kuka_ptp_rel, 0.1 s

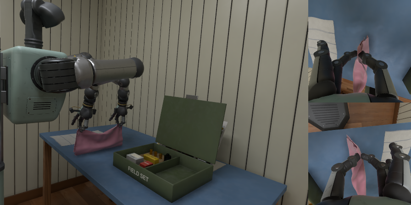R joints 101 -1 -102 108 -58 6 113, 344 164 955, -9 28 -96, 4 96 28, 0, tips 0 -6 145, 23 78 145, 0 10 145, -23 78 145. L joints 111 11 -126 83 -73 12 -113, 609 156 955, 11 26 -96, 0 -96 -26, 0, tips 0 5 145, 23 -85 143, 0 -11 146, -23 -87 141. Torso joints 747. Base. Camera -175 -929 1266, 71 70 -11, 70 -71 7

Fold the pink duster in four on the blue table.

; hold
